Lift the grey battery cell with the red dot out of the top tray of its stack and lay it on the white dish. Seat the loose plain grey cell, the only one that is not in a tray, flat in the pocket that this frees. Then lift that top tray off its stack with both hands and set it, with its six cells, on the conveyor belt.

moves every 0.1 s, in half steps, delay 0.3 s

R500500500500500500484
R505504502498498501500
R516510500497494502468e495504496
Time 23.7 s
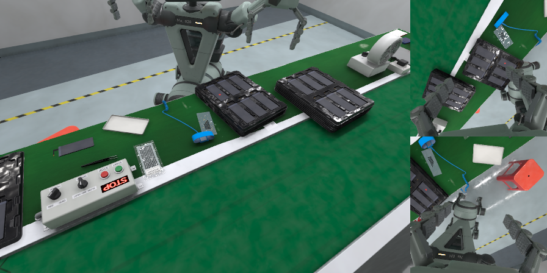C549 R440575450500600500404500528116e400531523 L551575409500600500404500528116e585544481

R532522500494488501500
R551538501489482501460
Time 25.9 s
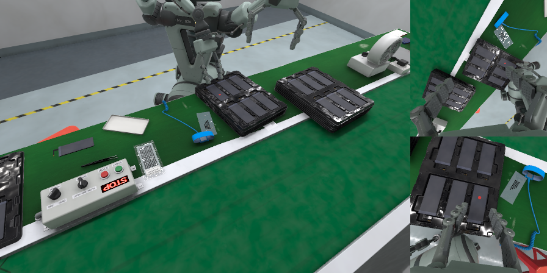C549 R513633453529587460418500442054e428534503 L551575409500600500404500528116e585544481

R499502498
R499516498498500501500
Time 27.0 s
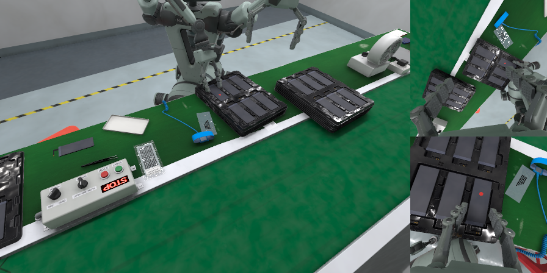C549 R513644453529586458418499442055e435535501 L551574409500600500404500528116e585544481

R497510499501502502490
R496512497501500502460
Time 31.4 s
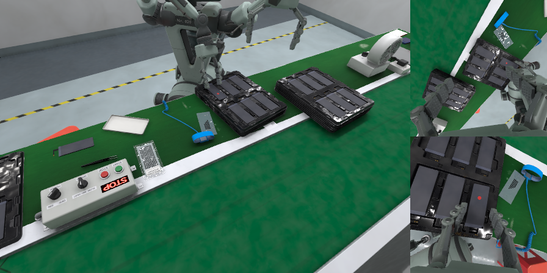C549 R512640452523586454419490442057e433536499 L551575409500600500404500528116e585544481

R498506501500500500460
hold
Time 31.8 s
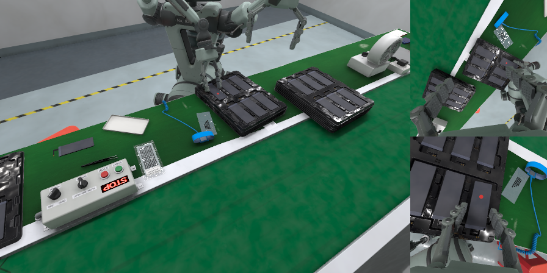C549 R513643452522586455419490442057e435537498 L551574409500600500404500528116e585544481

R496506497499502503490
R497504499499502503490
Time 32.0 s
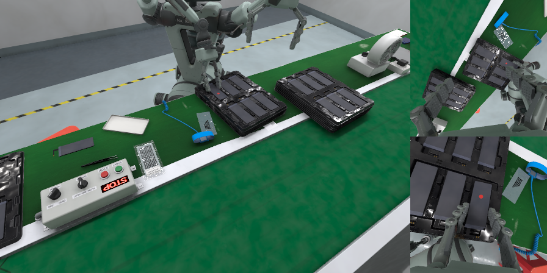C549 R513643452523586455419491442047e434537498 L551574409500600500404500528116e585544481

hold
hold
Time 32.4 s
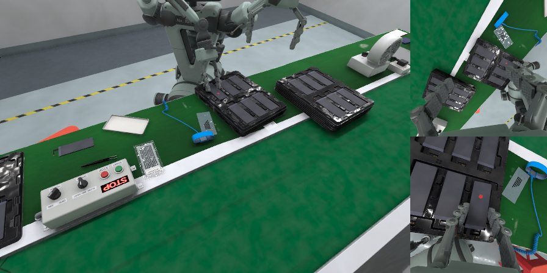C549 R513643452523586455419491442047e434537498 L551575409500600500404500528116e585544481

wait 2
R497492499501500502500
R497476499502500499500
R499448498503500496500e467492511
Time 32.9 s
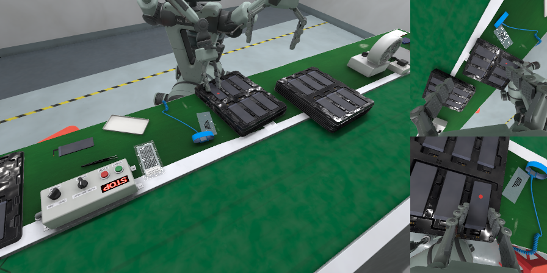C549 R513643452523586455419491442047e434537498 L551575409500600500404500528116e585544481

R496430497503502496500e460488518
R479428487503518496500
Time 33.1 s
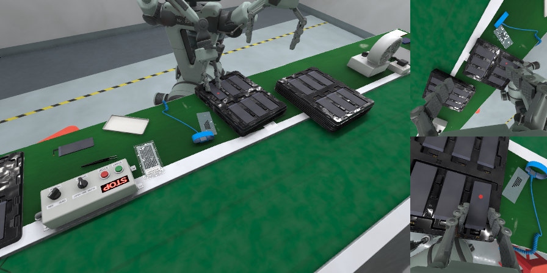C549 R512642452522586455419491442047e434537498 L551575409500600500404500528116e585544481

R457442471503536496500
R439468461503548496500
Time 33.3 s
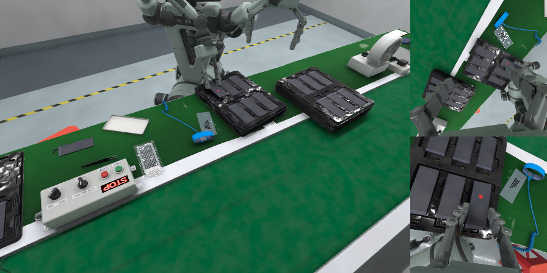C549 R512637452524587456419493442047e430536499 L551575409500600500404500528116e585544481

R430494456501556497500
R427504456500558496500e521484521
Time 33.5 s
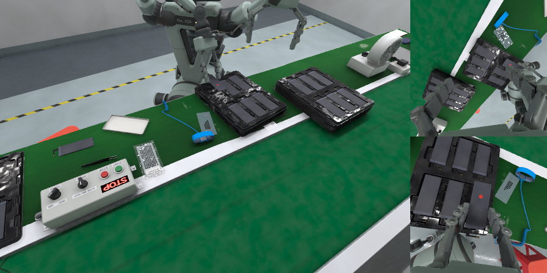C549 R510629451522587455416494447047e426535502 L551575409500600500404500528116e585544481

R427506456500558496500
R426504454499558498500
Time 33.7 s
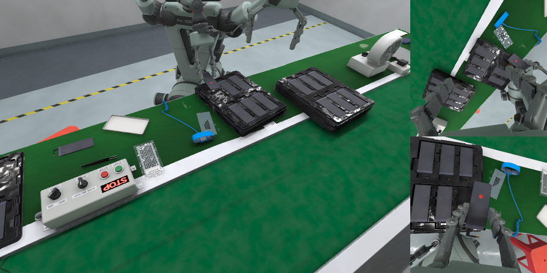C549 R504625447515587453407496463047e424533504 L551575409500600500404500528116e585544481

R426504454499560498500
R427504456499560498500e526500497
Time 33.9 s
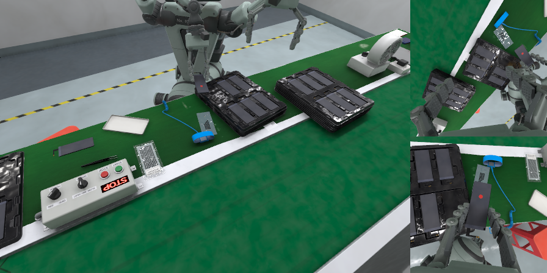C549 R496626442506587451401498484047e425532507 L551575409500600500404500528116e585544481

R426504457498558501500e528502493
R426504457498558501500e512514477
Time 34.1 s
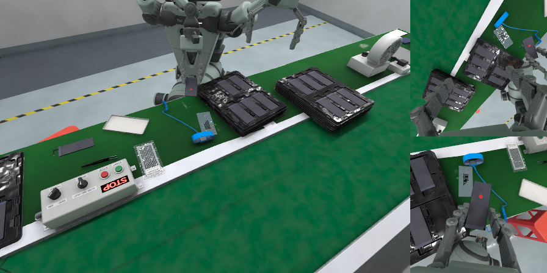C549 R487626437496587451400499506047e427531507 L551575409500600500404500528116e585544481

R427504458498558501500e498526464
R427506458500558500500e501530461
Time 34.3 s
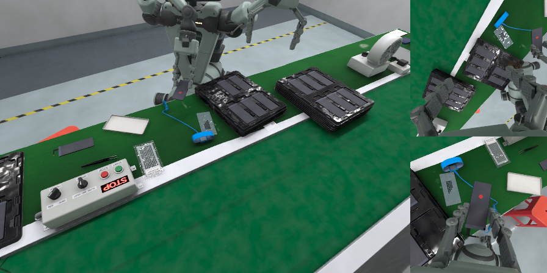C549 R479627432486587453404500529047e430531506 L551575409500600500404500528116e585544481

R428506457500558500500e494536456
R427504456498558501500e483546448
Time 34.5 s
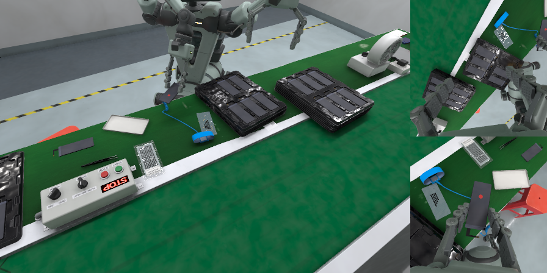C549 R471627427475587457413500550047e431533504 L551574409500600500404500528116e585544481

R426506457499558503500e471558443
R427506458499558503500e465570442
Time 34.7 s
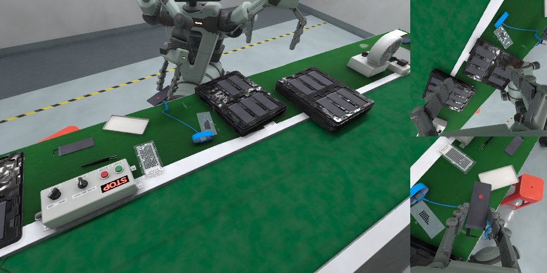C549 R463628422467587464427500568047e431536500 L551575409500600500404500528116e585544481

R428506457498558501500e474570446
R428506457498558501500e484572451
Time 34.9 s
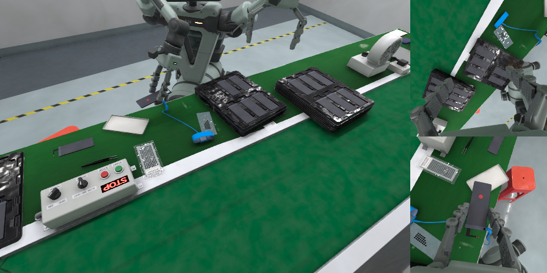C549 R455628418459587472444500583047e429541494 L551575409500600500404500528116e585544481

R429512459498556501500e498570455
R439528465499548503500
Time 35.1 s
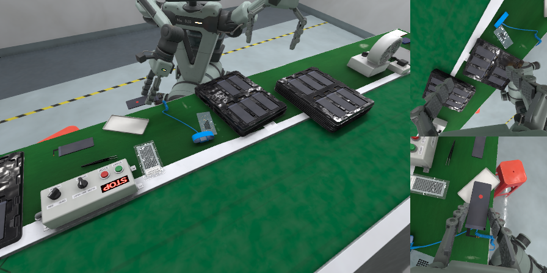C549 R447629413454587483464500593047e425549487 L551575409500600500404500528116e585544481

R452538472499538503500
R474540482498520501500
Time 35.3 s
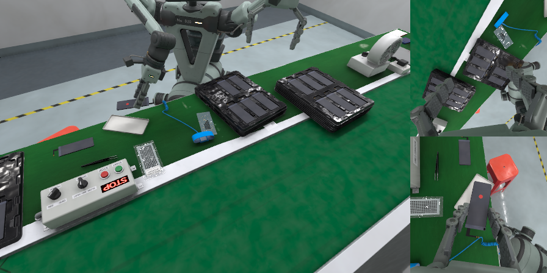C549 R439629408451587494486500599047e423557482 L551575409500600500404500528116e585544481

R491532491498506501500
R499516498
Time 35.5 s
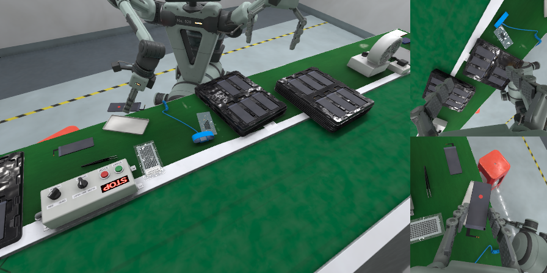C549 R431632404451587504506499600047e424565477 L551575409500600500404500528116e585544481

hold
R500500500
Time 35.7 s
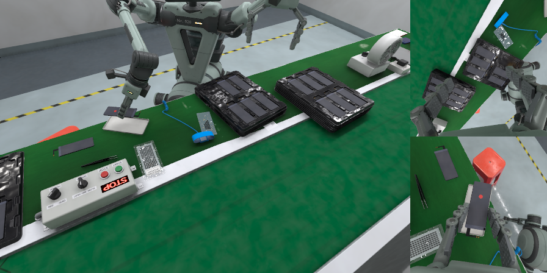C549 R428637402451587508515499599047e425570475 L551575409500600500404500528116e585544481

hold
hold
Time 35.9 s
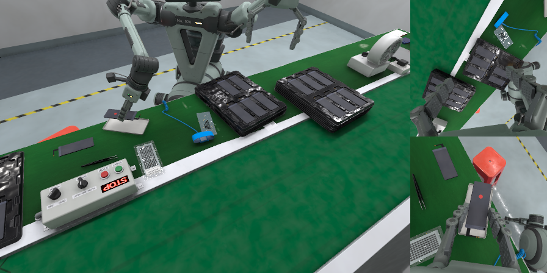C549 R428639402450586508516500599047e425571474 L551575409500600500404500528116e585544481

R500514500
R500532500
R500548500500502500500e488530491
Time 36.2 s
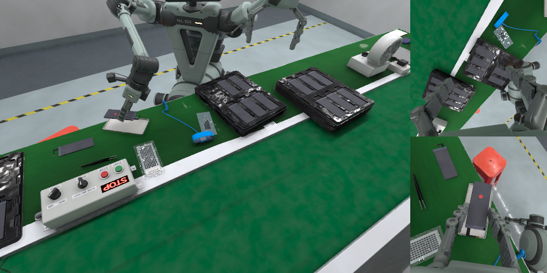C549 R428639402450586508516500599047e425571474 L551575409500600500404500528116e585544481

R502554499e482542487
R500544500
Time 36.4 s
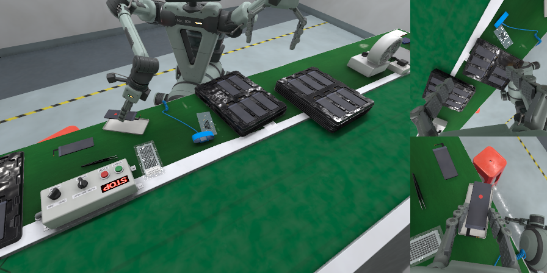C549 R428640402451587508516500599047e425571474 L551575409500600500404500528116e585544481

R500526500500500500510
R500510500500500500504
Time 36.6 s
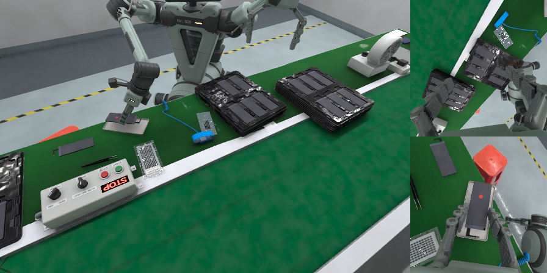C549 R428645402451587508516500599047e424574473 L551575409500600500404500528116e585544481

hold
hold
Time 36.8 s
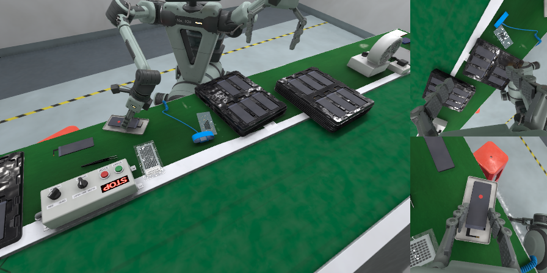C549 R428650402451586509517500599047e422578472 L551575409500600500404500528116e585544481

hold
hold
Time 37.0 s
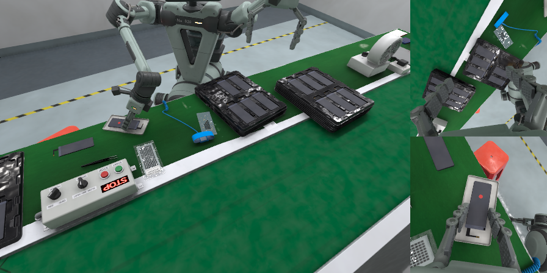C549 R428651402450586509517500599047e422579472 L551574409500600500404500528116e585544481

hold
hold
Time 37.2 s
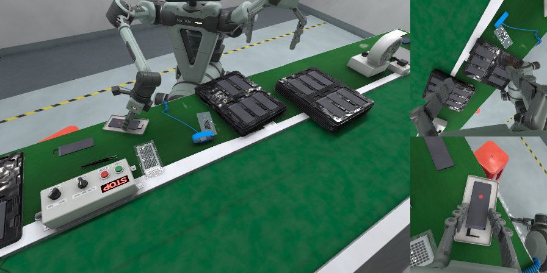C549 R428651402450586508517500599054e422579472 L551575409500600500404500528116e585544481

hold
hold
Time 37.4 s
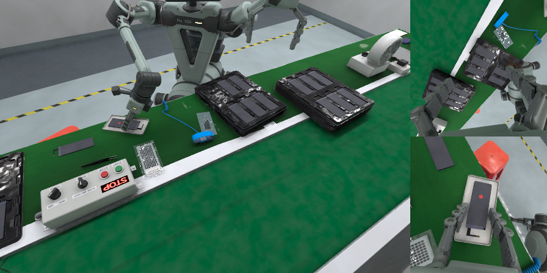C549 R428651402450586508517500599051e422579472 L551575409500600500404500528116e585544481

R500488500
R497470499500498500500
R482444487500492500500
R461434476500486500500
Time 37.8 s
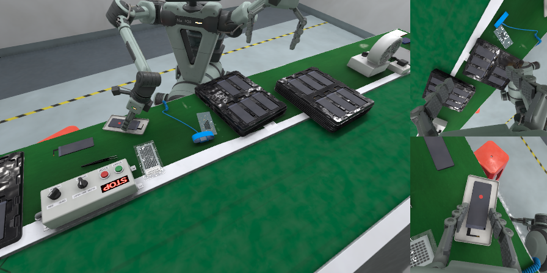C549 R428651402450586509517500599051e422579472 L551575409500600500404500528116e585544481

R434454459500478500500
R411482447501468502503
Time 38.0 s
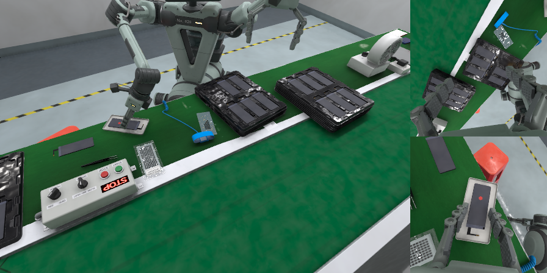C549 R427647402450586508515500599051e422577472 L551575409500600500404500528116e585544481

R402498438499464503500e462524501
R401500436499464503500e463532500
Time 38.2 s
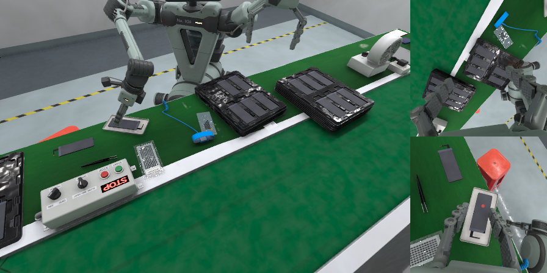C549 R422639398450587504509500600051e421575473 L551575409500600500404500528116e585544481

R402500438499464503500
R402500438497464504500
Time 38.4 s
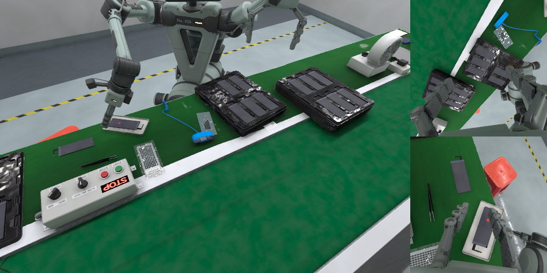C549 R411638392449586498496499600051e418575474 L551575409500600500404500528116e585544481

R411504442497466504500
R422506450497470502500
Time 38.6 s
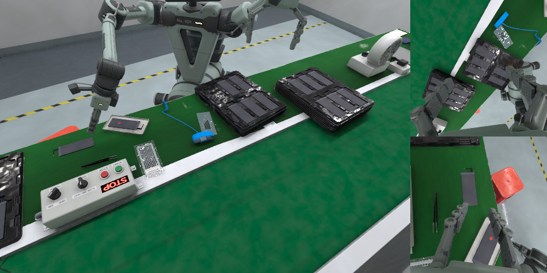C549 R400638385450586492482499598051e414579473 L551574409500600500404500528116e585544481

R447510463497480502500
R470514478497488504500
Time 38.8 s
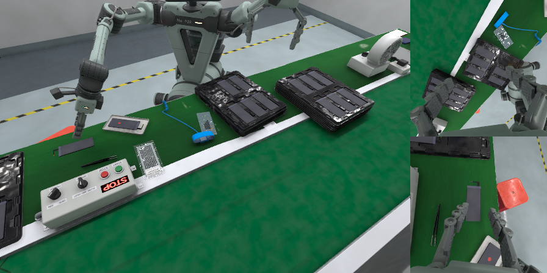C549 R390638378450586485470499595052e412583473 L551575409500600500404500528116e585544481

R489510488
hold
